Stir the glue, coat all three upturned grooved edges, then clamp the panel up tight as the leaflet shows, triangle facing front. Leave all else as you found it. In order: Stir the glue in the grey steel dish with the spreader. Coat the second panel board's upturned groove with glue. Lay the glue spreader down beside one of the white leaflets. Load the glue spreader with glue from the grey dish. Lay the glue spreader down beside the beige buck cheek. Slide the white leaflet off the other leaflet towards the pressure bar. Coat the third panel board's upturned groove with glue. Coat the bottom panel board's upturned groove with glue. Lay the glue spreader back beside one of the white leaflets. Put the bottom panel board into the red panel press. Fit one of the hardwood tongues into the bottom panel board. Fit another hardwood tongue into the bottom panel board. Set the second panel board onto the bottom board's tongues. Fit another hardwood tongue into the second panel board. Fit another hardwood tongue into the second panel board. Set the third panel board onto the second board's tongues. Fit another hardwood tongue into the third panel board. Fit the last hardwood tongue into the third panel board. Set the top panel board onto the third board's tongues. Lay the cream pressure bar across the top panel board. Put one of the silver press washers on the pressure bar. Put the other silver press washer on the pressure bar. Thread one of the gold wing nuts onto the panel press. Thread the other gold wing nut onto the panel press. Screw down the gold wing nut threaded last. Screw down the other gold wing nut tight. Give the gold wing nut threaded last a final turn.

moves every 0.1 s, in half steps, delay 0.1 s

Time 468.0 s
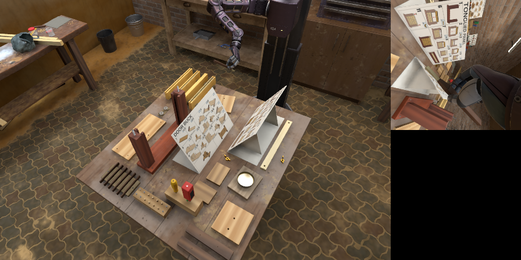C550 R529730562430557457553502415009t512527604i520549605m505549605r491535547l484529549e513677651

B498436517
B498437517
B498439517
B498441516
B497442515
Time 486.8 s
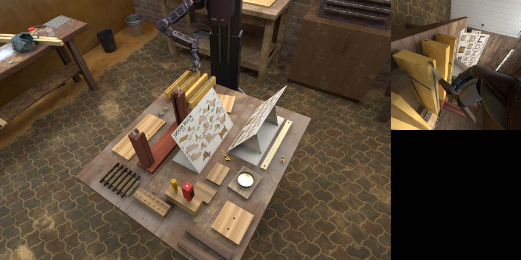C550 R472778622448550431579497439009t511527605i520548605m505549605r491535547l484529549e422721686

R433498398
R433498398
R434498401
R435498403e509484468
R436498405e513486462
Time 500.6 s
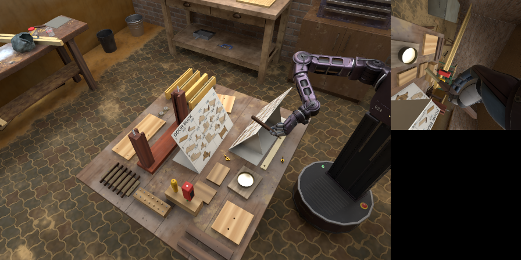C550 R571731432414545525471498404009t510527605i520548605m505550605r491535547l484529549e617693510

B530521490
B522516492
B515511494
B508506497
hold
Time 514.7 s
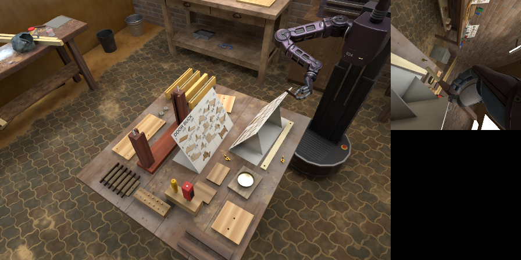C550 R621745503414542471531498405009t511527605i520548605m505549605r491535547l484529549e613706590

B500492502
B500492503
B500493502
B499494502
B499495501
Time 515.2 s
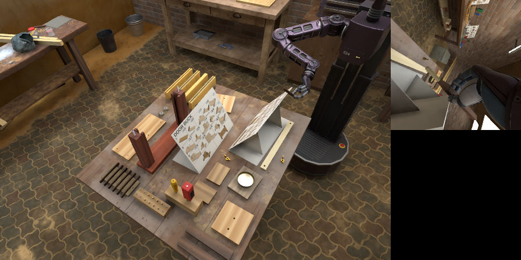C550 R619745506414542470532498405009t511527605i520548605m505549605r491535547l484529549e610706592

B500496501
B500497501
B500498501
hold
hold
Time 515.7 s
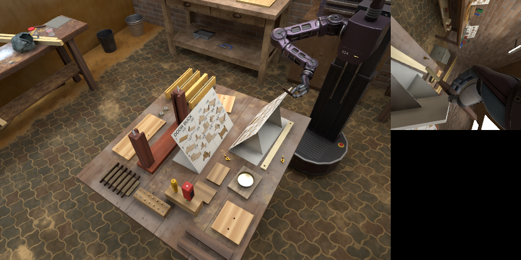C550 R618745507414542469533498406009t511527605i520548605m505549605r491535547l484529549e609706593

B500499500
hold
B500499500
B500498500
hold
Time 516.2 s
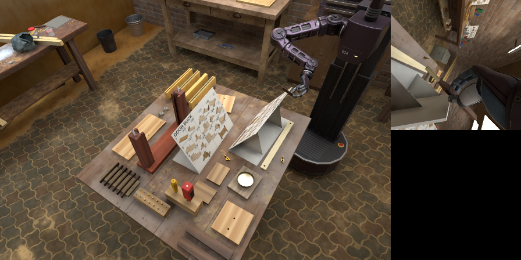C550 R618745507414542469533498406009t511527605i520548605m505549605r491535547l484529549e608706594

B500498501
B500497501
B500497501
B500497501
B500497501
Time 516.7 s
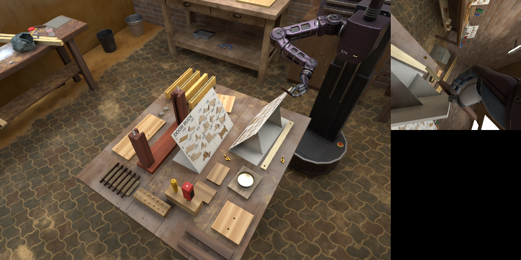C550 R617744508415542469533498406009t511527605i520548605m505549605r491535547l484529549e608706594

B500496501
B499496501
B499495501
B500495501
B500495502
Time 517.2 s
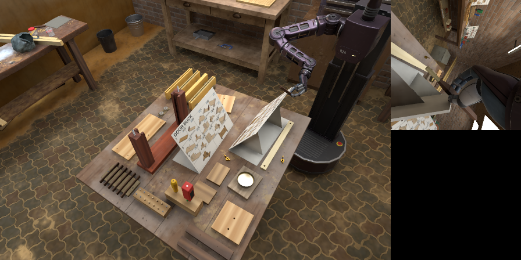C550 R616745509415542469533498406009t511527605i520548605m505549605r491535547l484529549e606706596

B500495502
B500495501
B500495501
B500495501
B500494502
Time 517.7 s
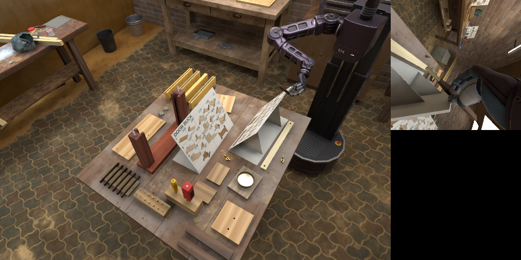C550 R615744510415542468534498406009t511527605i520548605m505549605r491535547l484529549e604706597

B500494502
B499494502
B499495501
B500495501
B500495501
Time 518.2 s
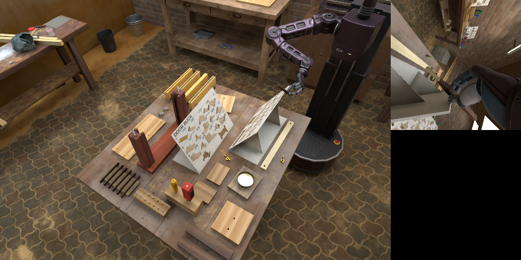C550 R613745512415542468534498406009t511527605i520548605m505549605r491535547l484529549e602706598

B500494502
B500494502
B500495502
B500495501
B500495501
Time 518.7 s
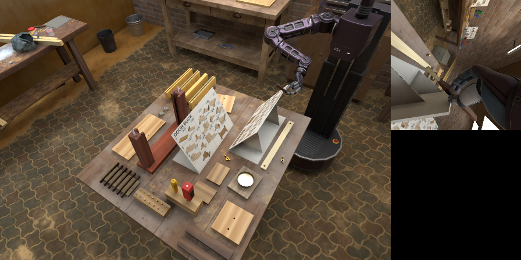C550 R611744514415542467535498406009t511527605i520548605m505549605r491535547l484529549e600706600

B499495501
B499496501
B500496501
B500496501
B500496501
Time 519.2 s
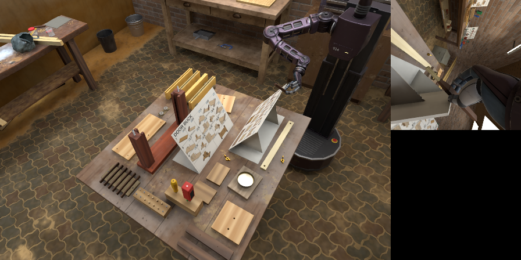C550 R610744515415542467535498406009t511527605i520548605m505549605r491535547l484529549e599706601

B500496501
B500497501
B500497501
hold
B500498501
